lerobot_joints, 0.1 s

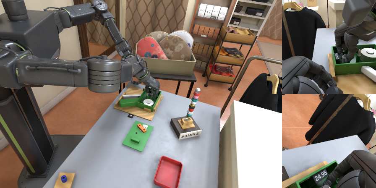R joints 94 12 -112 88 55 -64 91, 579 16 26, -1 0 -100, 100 -1 -1, 4, tips 13 26 104, 13 50 105, 5 37 59, -8 34 53, -17 33 48. L joints 99 54 -125 114 46 -14 95, 497 104 39, -11 -61 -78, -98 17 1, 18, tips 13 -24 104, 20 -56 105, 6 -54 105, -8 -36 47, -18 -35 43. Torso joints 657. Base. Camera 439 -676 585, 9 77 -63, 100 -6 8
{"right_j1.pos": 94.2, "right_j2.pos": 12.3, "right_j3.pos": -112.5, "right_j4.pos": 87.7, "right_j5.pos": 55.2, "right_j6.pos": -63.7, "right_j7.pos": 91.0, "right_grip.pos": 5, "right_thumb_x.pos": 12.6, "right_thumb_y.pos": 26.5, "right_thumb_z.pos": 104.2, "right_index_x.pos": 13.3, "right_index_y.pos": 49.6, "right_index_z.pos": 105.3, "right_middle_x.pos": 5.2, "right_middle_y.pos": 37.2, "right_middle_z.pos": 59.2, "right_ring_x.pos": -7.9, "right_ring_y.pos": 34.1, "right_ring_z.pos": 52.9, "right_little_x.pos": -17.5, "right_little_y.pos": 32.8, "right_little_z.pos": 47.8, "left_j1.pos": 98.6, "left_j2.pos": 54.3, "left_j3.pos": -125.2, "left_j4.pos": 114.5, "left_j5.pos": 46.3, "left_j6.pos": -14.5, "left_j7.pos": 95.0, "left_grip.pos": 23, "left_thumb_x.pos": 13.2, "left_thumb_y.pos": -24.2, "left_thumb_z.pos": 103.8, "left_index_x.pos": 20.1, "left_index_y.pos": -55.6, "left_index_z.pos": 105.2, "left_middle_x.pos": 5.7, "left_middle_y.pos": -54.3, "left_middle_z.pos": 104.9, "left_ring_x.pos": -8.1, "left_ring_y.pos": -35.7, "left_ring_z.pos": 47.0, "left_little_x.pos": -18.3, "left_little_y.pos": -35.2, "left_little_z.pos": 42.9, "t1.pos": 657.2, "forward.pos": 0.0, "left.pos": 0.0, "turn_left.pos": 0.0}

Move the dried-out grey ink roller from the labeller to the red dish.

{"right_j1.pos": 95.4, "right_j2.pos": 12.9, "right_j3.pos": -111.7, "right_j4.pos": 88.6, "right_j5.pos": 56.4, "right_j6.pos": -64.6, "right_j7.pos": 90.3, "right_grip.pos": 0, "right_thumb_x.pos": 13.5, "right_thumb_y.pos": 30.4, "right_thumb_z.pos": 103.2, "right_index_x.pos": 14.3, "right_index_y.pos": 45.3, "right_index_z.pos": 104.2, "right_middle_x.pos": 5.2, "right_middle_y.pos": 37.2, "right_middle_z.pos": 56.6, "right_ring_x.pos": -7.9, "right_ring_y.pos": 34.1, "right_ring_z.pos": 50.9, "right_little_x.pos": -17.3, "right_little_y.pos": 32.8, "right_little_z.pos": 46.4, "left_j1.pos": 98.6, "left_j2.pos": 54.3, "left_j3.pos": -125.2, "left_j4.pos": 114.5, "left_j5.pos": 46.3, "left_j6.pos": -14.5, "left_j7.pos": 95.0, "left_grip.pos": 4, "left_thumb_x.pos": 15.2, "left_thumb_y.pos": -35.3, "left_thumb_z.pos": 100.4, "left_index_x.pos": 18.7, "left_index_y.pos": -47.6, "left_index_z.pos": 102.9, "left_middle_x.pos": 5.6, "left_middle_y.pos": -50.2, "left_middle_z.pos": 103.5, "left_ring_x.pos": -8.1, "left_ring_y.pos": -35.8, "left_ring_z.pos": 46.8, "left_little_x.pos": -17.8, "left_little_y.pos": -34.4, "left_little_z.pos": 43.4, "t1.pos": 657.2, "forward.pos": 0.0, "left.pos": 0.0, "turn_left.pos": 0.0}
